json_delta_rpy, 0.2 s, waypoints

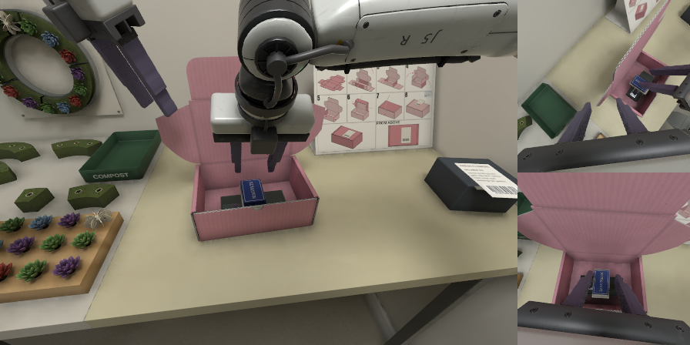R 495 -66 121, 49 0 -87, -8 -100 -4, 53. L 562 100 229, 25 -24 -94, -71 -70 -1, 60. Base. Head -10 37. Camera 155 -15 362, 79 -14 -60, -17 -98 0

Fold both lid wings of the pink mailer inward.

{"right": {"position": {"x": 4.1, "y": -21.4, "z": 15.3}, "rotation": {"roll": 7.8, "pitch": 3.3, "yaw": -12.8}, "grip": 0.47}, "left": {"position": {"x": 0.1, "y": -0.4, "z": -0.1}, "rotation": {"roll": 0.2, "pitch": 0.4, "yaw": -0.6}}, "head": {"pan": 0.1, "tilt": 0.0}}
